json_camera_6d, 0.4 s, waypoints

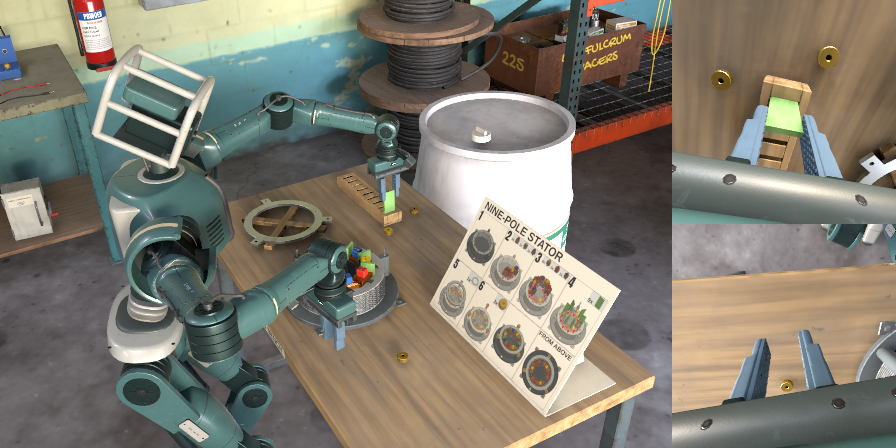R -5 237 1504, 6 85 53, -59 -40 70, 30. L 153 -86 2086, 6 85 53, -88 29 -37, 33. Base. Camera 1130, -5 -85 -53
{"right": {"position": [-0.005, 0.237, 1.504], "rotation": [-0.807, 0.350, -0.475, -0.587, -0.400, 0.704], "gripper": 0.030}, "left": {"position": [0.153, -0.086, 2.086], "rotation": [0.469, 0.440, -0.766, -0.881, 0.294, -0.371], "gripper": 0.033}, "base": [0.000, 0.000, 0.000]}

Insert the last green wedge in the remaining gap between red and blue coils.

{"right": {"position": [-0.005, 0.237, 1.504], "rotation": [-0.807, 0.350, -0.475, -0.587, -0.400, 0.704], "gripper": 0.030}, "left": {"position": [0.149, -0.125, 2.056], "rotation": [0.442, 0.453, -0.774, -0.895, 0.281, -0.347], "gripper": 0.026}, "base": [0.000, 0.000, 0.000]}
